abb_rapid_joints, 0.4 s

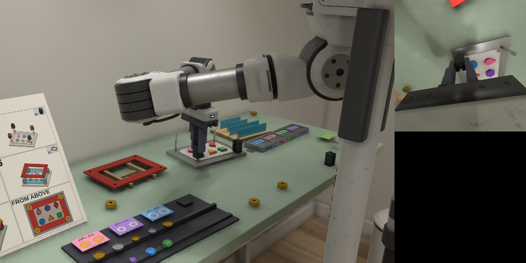R joints -40 78 94 112 104 90 27, 674 -136 62, 1 -1 -100, 98 -17 1, 22. Torso joints 689. Base. Camera -100 740 499, 63 -71 -32, -74 -67 3
MoveAbsJ [-40.0,77.7,94.5,112.2,103.5,90.0,27.3], vmax, fine, tool0;
g_MoveTo 21.6;
Set_torso [688.8];
Set_base [0.0,0.0,0.0];

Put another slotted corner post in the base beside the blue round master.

MoveAbsJ [-40.1,77.1,95.8,111.7,104.5,89.3,27.5], vmax, fine, tool0;
g_MoveTo 12.2;
